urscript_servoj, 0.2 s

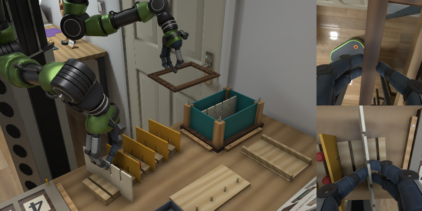R joints 22 -20 119 31 -91 94, 354 -295 86, 3 -19 -98, -43 -89 16, 0, tips 0 -8 145, 12 7 146, -12 8 146. L joints 11 -17 125 28 -79 135, 396 228 143, 0 0 -100, 81 -58 0, 17, tips 0 18 145, 12 -16 146, -12 -16 146. Torso joints 845. Base. Camera 658 -795 566, -26 83 -49, 96 29 -2
servoj([0.3831, -0.3427, 2.0686, 0.5350, -1.5852, 1.6365]) # right
rq_move(255) # right
set_thumb([0.000, -0.008, 0.145]) # right
set_index([0.012, 0.007, 0.146]) # right
set_middle([-0.012, 0.008, 0.146]) # right
servoj([0.1855, -0.3031, 2.1852, 0.4918, -1.3814, 2.3641]) # left
rq_move(221) # left
set_thumb([0.000, 0.018, 0.145]) # left
set_index([0.012, -0.016, 0.146]) # left
set_middle([-0.012, -0.016, 0.146]) # left
set_torso([0.845])
set_base([0.000, 0.000, 0.0000])

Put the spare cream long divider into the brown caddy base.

servoj([0.3850, -0.3428, 2.0859, 0.5355, -1.6006, 1.6433]) # right
rq_move(254) # right
set_thumb([0.000, 0.006, 0.138]) # right
set_index([0.012, -0.005, 0.141]) # right
set_middle([-0.012, -0.004, 0.141]) # right
servoj([0.1865, -0.3039, 2.1861, 0.4935, -1.3806, 2.3630]) # left
rq_move(251) # left
set_thumb([0.000, -0.004, 0.136]) # left
set_index([0.012, 0.004, 0.138]) # left
set_middle([-0.012, -0.001, 0.141]) # left
set_base([0.000, 0.000, -0.0002])
